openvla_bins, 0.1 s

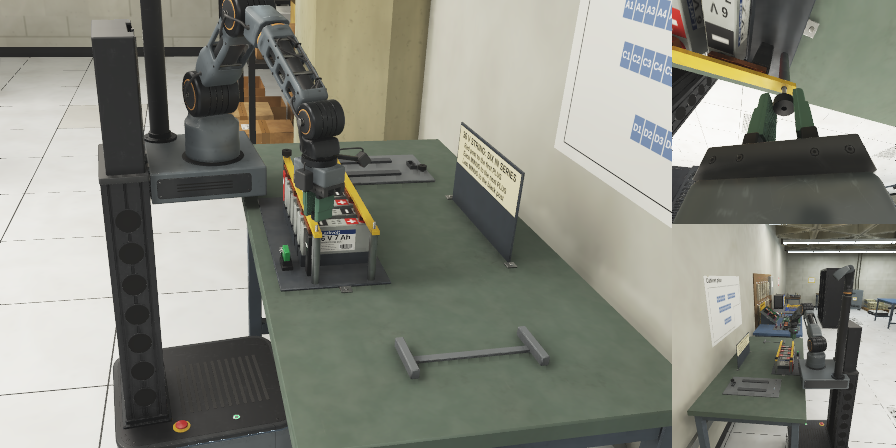R -35 -26 1398, -4 90 43, 65 35 -67, 24. Base. Camera 739, 4 -90 -42

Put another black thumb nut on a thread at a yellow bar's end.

128 129 128 127 127 128 0 128 128 128
